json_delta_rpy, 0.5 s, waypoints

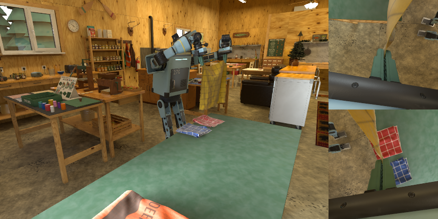R 470 -164 1269, 16 21 -96, 99 0 17, 2. L 471 176 1273, 17 -21 -96, -98 1 -17, 2. Base. Camera 1428 -1460 1374, -71 65 -29, 68 73 -2

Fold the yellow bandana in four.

{"right": {"position": {"x": 0.6, "y": -0.8, "z": -0.3}, "rotation": {"roll": 0.0, "pitch": 0.0, "yaw": 0.1}, "grip": 0.00}, "left": {"position": {"x": 0.6, "y": -0.8, "z": -0.1}, "rotation": {"roll": 0.0, "pitch": 0.0, "yaw": 0.1}, "grip": 0.00}, "base": {"forward": 5.1, "left": -41.7, "turn_left": 0.4}}
